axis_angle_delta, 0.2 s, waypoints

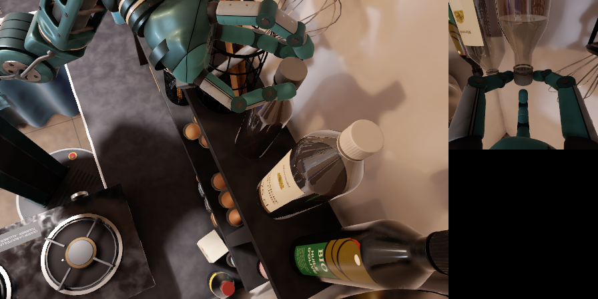R 791 120 837, 99 12 0, -10 86 50, 36, tips 0 -27 152, 23 13 153, -22 13 152. Camera 762 -108 1093, -2 38 -93, 93 35 13

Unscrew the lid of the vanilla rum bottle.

position: 0.2 0.0 -0.4; gripper: 1.6; thumb: 0.0 0.7 -0.2; index: -0.7 -0.5 -0.3; middle: 0.6 -0.4 -0.3
